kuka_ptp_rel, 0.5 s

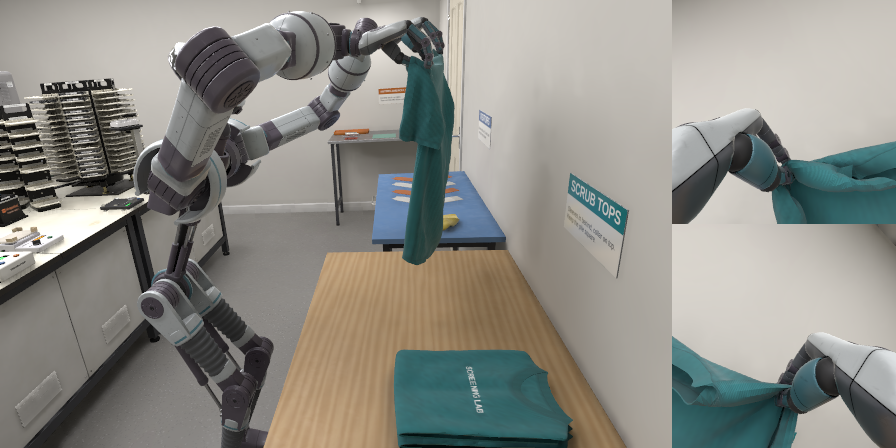R joints -20 139 79 116 48 -82 93, 727 -94 741, 72 -2 -69, 68 -21 71, 0, tips 21 47 155, 29 65 156, 6 63 154. L joints 124 54 -58 105 54 -63 50, 790 230 769, 69 -22 -69, -70 3 -71, 0, tips 20 -45 155, 29 -65 155, 3 -63 155. Torso joints 479. Base. Camera 632 -1316 763, -12 93 -35, 99 11 -7

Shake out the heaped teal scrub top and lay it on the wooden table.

R: PTP_REL {A1 -2.88, A2 -8.88, A3 -1.15, A4 2.96, A5 -6.57, A6 11.24, A7 -3.10}
L: PTP_REL {A1 -1.59, A2 -1.39, A3 -2.72, A4 11.13, A5 -14.66, A6 -9.84, A7 14.89}
L: GRIP(0.4)
